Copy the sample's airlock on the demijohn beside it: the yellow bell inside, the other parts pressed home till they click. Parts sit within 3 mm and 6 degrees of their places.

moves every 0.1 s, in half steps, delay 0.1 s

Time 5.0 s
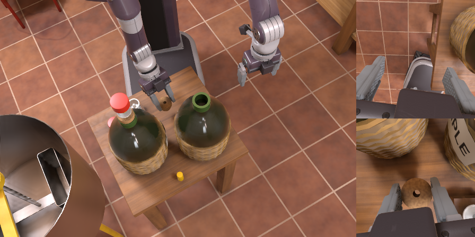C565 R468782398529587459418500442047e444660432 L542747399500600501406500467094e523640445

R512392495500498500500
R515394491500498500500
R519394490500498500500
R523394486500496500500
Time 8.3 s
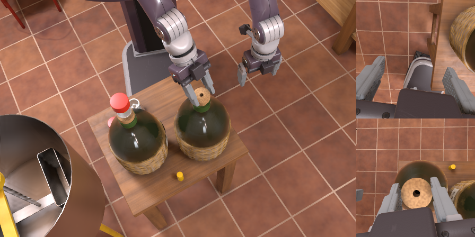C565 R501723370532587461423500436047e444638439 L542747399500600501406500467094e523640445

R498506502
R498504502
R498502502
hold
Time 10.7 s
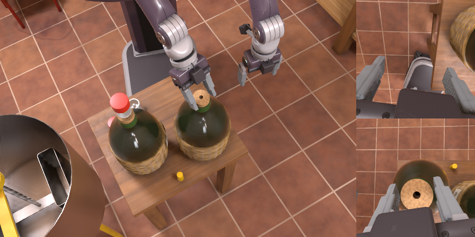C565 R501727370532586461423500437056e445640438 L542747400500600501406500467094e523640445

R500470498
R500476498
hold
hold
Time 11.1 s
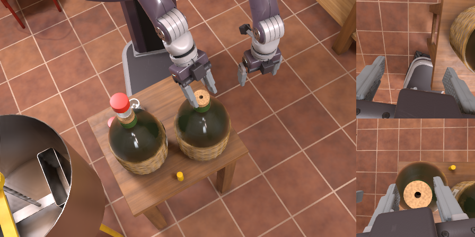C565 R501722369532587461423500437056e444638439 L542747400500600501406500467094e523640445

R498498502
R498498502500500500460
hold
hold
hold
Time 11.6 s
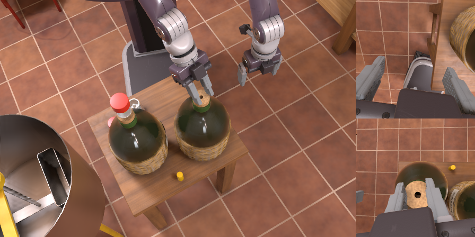C565 R501723369532587461423500437016e444638439 L542747400500600501406500467094e523640445

R498502502
R498510502
R498516502
R498520502
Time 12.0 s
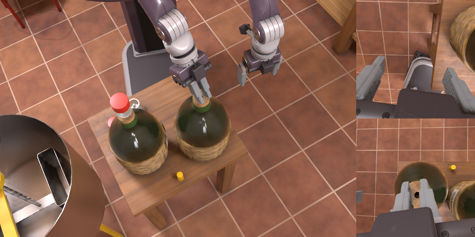C565 R501724369532586461423500437016e444639439 L542747400500600501406500467094e523640445

R498526502
R498532502
R498534500
hold
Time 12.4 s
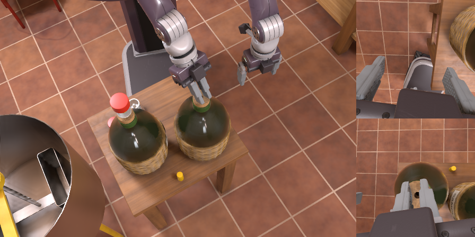C565 R501724369533586460423500437016e445640438 L541747400500600501406500467094e523640444

hold
R498518500
R498500502
R496486504
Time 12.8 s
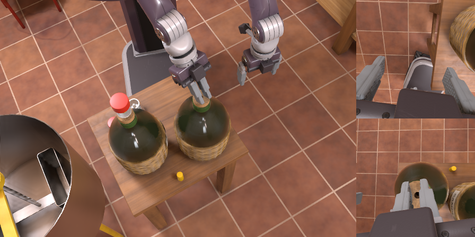C565 R501724369532586460423500437016e445640438 L541747400500600501406500466094e523640444

R495474506
R495476508
R495490508
hold
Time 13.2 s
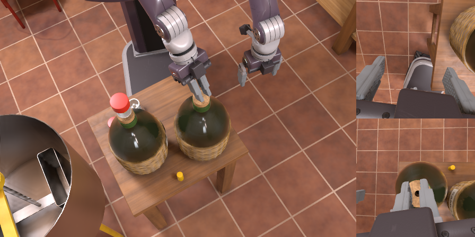C565 R501721370532587461423500437016e444637440 L542747399500600501406500467094e523640445

R498498500
R496498502500500500540
R489498513500500500540
R480500524500500500535
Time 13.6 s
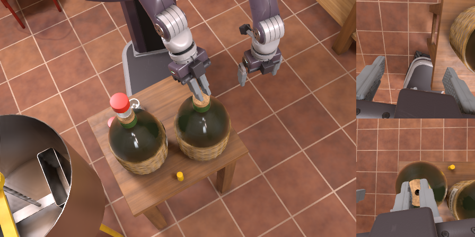C565 R501721370532587461423500437043e443636441 L542747399500600501406500466094e523640445

R465502535
R452508546500502500500
R437516554500504500500
R426526558500504500500
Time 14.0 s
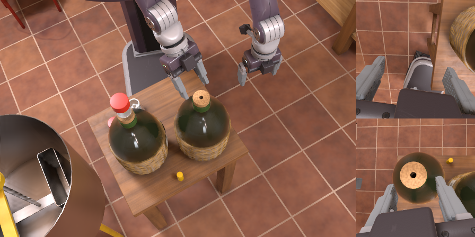C565 R494722377531586461422500437062e439632444 L542747400500600501406500467094e523640445

R421534555502506500500
R419540551502508500500
R419548547500510500500
R420552541500510500500e485500493 Le500504498
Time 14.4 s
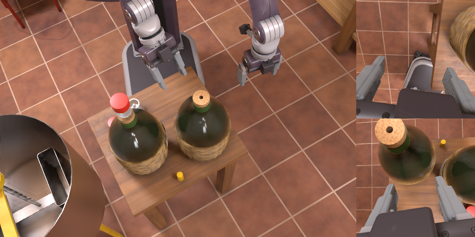C565 R475730389530586459419500441062e431627450 L542747400500600501406500467094e523640445

R420556535502512502500
R423560531502512502500
R423566527500514500500
R428570523500514500500
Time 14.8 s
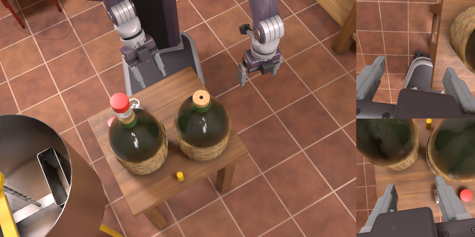C565 R459743397526586457414500449062e429630445 L542747400500600501406500467094e523640445

R434574518500514500500
R439578512500516502500
R447584507500514502500
R456586502500512500500
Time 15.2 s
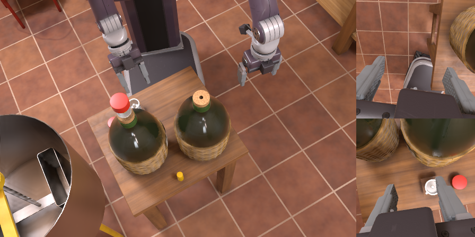C565 R445760400521587455409500458062e428644435 L542747400500600501406500467094e523640445

R468578497500510500500
R482566494
R493546493498502500500
R498530496498502500500
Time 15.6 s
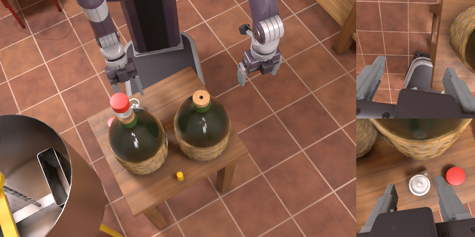C565 R439777399519587454407500463062e428658427 L541747399500600501406500467094e523640445

R500514498
hold
hold
R500508496
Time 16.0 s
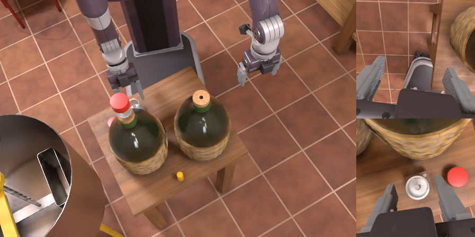C565 R439780398518586453407500464062e428660426 L542747400500600501406500467094e523640445

R503522490
R503532492
R500536496
R498530500
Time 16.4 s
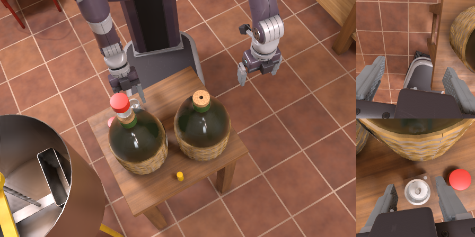C565 R440785397518586453407500464062e429667424 L542747399500600501406500467094e523640445

R498518502
R500508502
hold
hold
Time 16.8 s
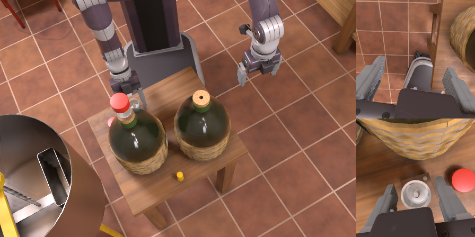C565 R439789396518586453407500464062e429669423 L541747400500600501406500467094e523640445

R498498502500500500467
hold
hold
hold
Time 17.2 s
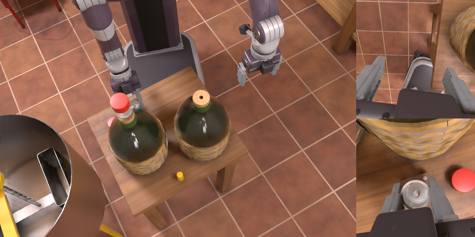C565 R439789397518586453407500464041e429669423 L542747400500600501406500467094e523640445

R500498502
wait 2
R498484502
R498468502
R500446502
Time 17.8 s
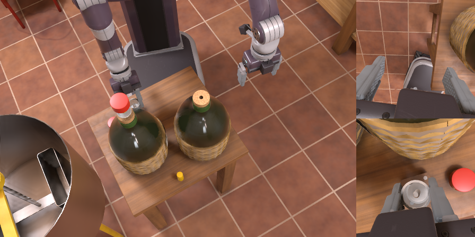C565 R439787397518586453407500464041e429666424 L542747399500600501406500467094e523640445

R502428502
R506410501
R512398499500496500500
R522396498500494500500
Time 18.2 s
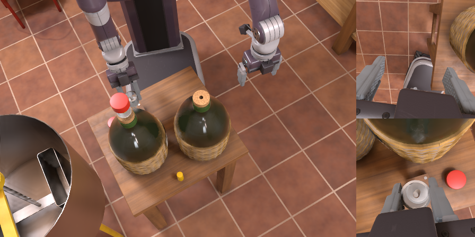C565 R440770397518586453407500464041e427648431 L542747400500600501406500466094e523640445

R533396495500492500500
R541400494500490500500
R547402492500488500500
R553404489500486500500
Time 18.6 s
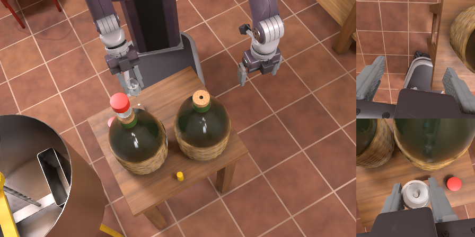C565 R447751396521586454409500459041e426634441 L542747400500600501406500466094e523640445

R559406487502486500500
R566410486502486500500
R570414482500486500500
R574420479498488500500
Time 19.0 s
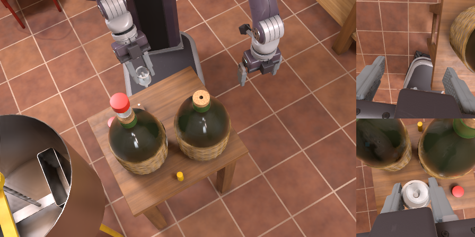C565 R461728393525587457414500449041e425621454 L542747400500600501406500466094e523640445

R581422475498488500500
R583428471500488498500
R583436465500488498500
R582448457500490498500
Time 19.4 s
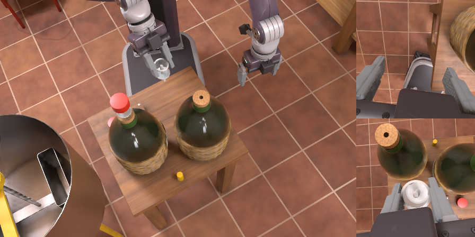C565 R478712387529587460419500441041e429620454 L542747400500600501406500466094e523640445

R583460451498492498500
R571476450498494498500
R557490453
R538498463
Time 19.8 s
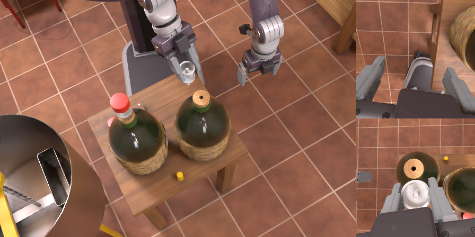C565 R495705376531587462422500437041e438627447 L542747399500600501406500467094e523640445

R520502476
R507502489
hold
hold
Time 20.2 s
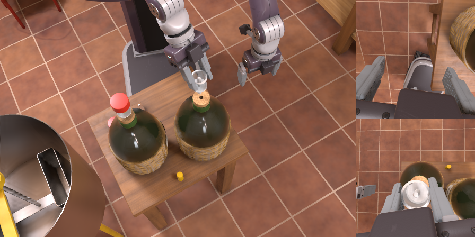C565 R500706371532587461422500437041e440630444 L542747400500600501406500467094e523640445

hold
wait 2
R500498498
R503500492
R503504492
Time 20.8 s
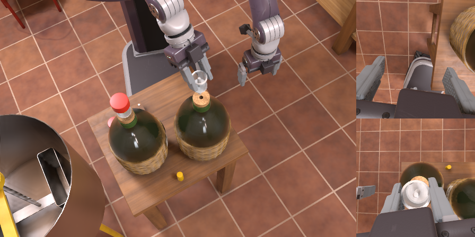C565 R500706371532587461422500437041e441631443 L542747400500600501406500466094e523640445

R502508496
R500512500
R498516502
R498520502
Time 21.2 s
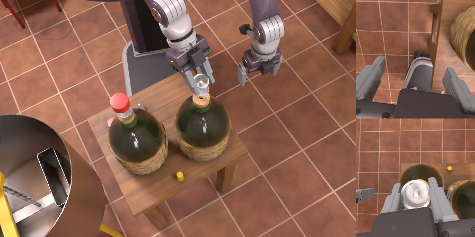C565 R501709370532587461422500437041e442632442 L542747400500600501406500467094e523640445

R498522502
R498524502
R498522502
R498518502
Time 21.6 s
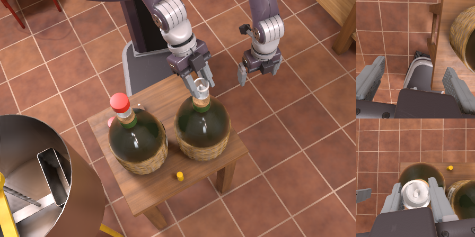C565 R501714370532587461422500437041e443634441 L542747400500600501406500467094e523640445

R498514500
R498518500
R498522500
R498526498
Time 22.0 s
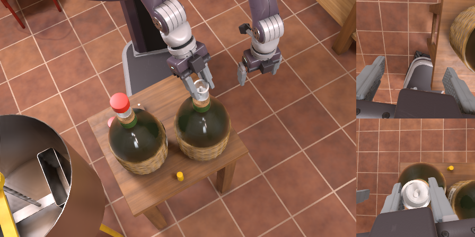C565 R501715370532586461422500437041e443635441 L541747400500600501406500467094e523640445

R498528498
hold
hold
R498518500
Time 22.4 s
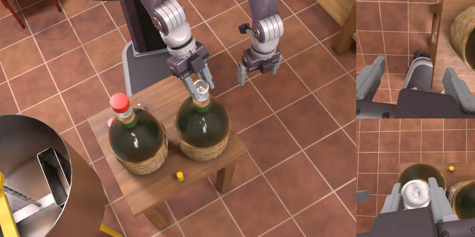C565 R501715370532586460422500437041e443635441 L541747400500600501406500467094e523640445

R498512502502500502519
hold
R500502500
hold
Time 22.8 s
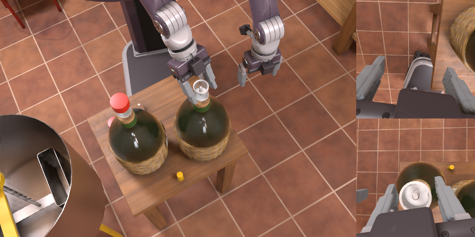C565 R501718369532587461422500437060e443636440 L542747399500600501406500466094e523640445

hold
hold
hold
hold
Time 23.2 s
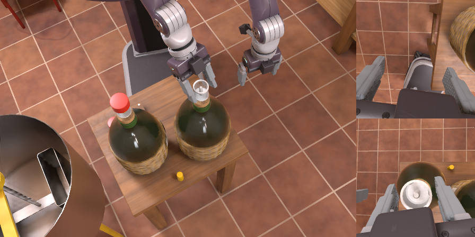C565 R501717370532587461422500437060e443635441 L542747400500600501406500466094e523640445

R487498511500500500509 L502500502498502500460
R476500524 L506504505496506500500
R462502539 L511508507492510501500
R447508549500502500500 L515510507490514501500
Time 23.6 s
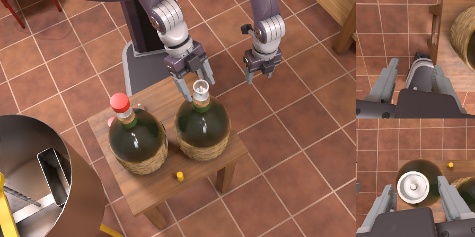C565 R498717373532587461422500437069e441633442 L543748400499600499405499470054e523640445

R431516554500504500500 L521514508488520501500
R419528555500506500500 L525518508486524501500
R413536552502508500500 L525520508486524503500
R409542546502510500500 L525518510486524503500
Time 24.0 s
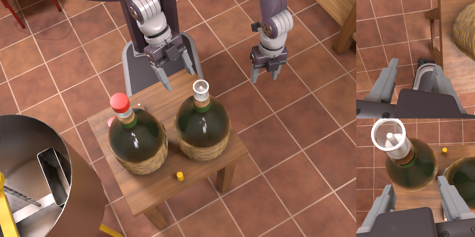C565 R480723385530586459420500440069e432625450 L549753402496599489401495487054e529642447

R410550538500512502500 L527518509486524501500
R409556532500514502500 L527518511486524501500
R409560526502516500500 L525518510484524503500
R410562518502518500500 L525518508484524503500
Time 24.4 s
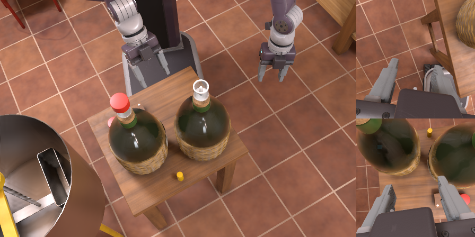C565 R461735392526586457414500449069e427626449 L555757403491597479400492506054e536645450

R412566514500518502500 L527518509486524501500
R415570510500520502500 L527518511486524501500
R419572507500520500500 L525518510484524501500
R421576503500522500500 L525518510484524503500
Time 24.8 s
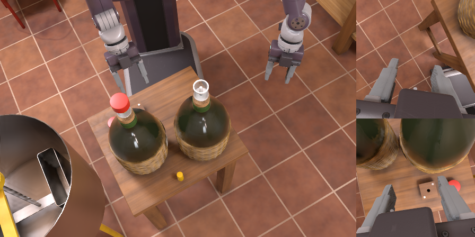C565 R443751394520587454408501461069e424634441 L561762405485594470403493525054e542651454

R426580499500522502500 L527518511486524503500
R430582498500520502500 L527518511486524501500
R434586494498520502500 L527518511486524501500
R441590491498518500500 L527518511486524501500
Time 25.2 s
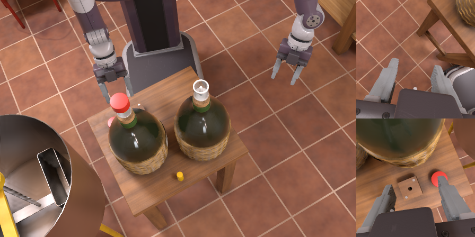C565 R428769394512587452403500476069e419649429 L567766407477590464410494543054e550658457

R447592485500516500500 L527520513486524503500
R455592482500514502500 L525518512486522503500
R469584483498510502500 L523516510488520501500
R481570486498506500500 L519512508490516501500
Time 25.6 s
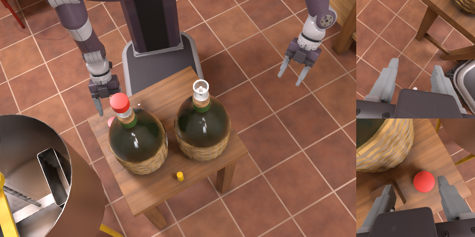C565 R419789390508587451401500485069e414669420 L573770409469586459419498558054e556667460

R491550489500504500500 L512508505492512501500
R497532492 L508504505494506499500
R498514496
hold
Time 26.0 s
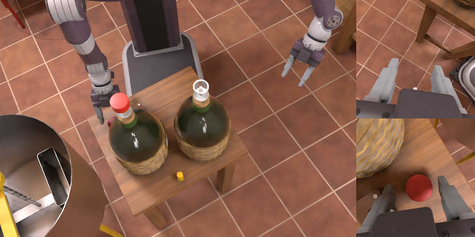C565 R418797388507587451401500487069e414677418 L575772410466584458422500563054e558671461

hold
R496508496500500500490 L498498500500502500500
R495518491
R497528494500502500500
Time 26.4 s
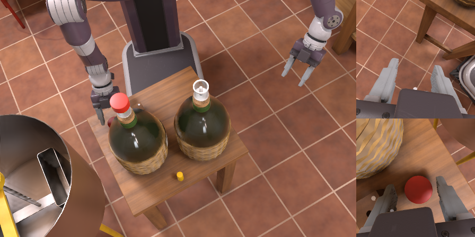C565 R418799387507587451401500487059e413679418 L575772410465584458423500564054e558671461

R496532498
R498526500
R498516502
hold
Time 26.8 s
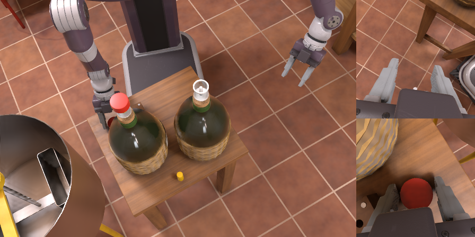C565 R418805387506587451401500488059e414685417 L575772410465584458423500564054e558671461

hold
R500498500500500500477
hold
hold
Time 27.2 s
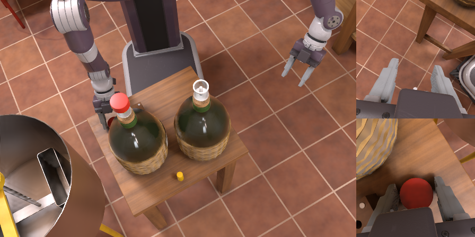C565 R418805387506587451401500488048e414685417 L575772410465584458423500564054e558671461

hold
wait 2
R498486502
R498470504
R501450510500498500500
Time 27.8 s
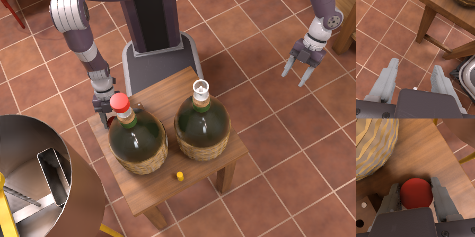C565 R418802387506587450401500488048e414682418 L575772410465584458423500564054e558671461

R509436515500496500500
R524424522500492500500
R540416526500486500500
R556418529500482500500
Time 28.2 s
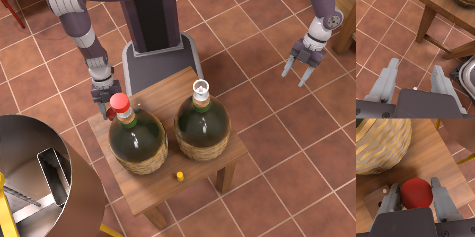C565 R423786391509586451402500482048e417666422 L575772410465584458423500564054e558671461

R567428532500478500500
R577436531500474498500
R584442530500472498500
R588446528502472498500 L498496502
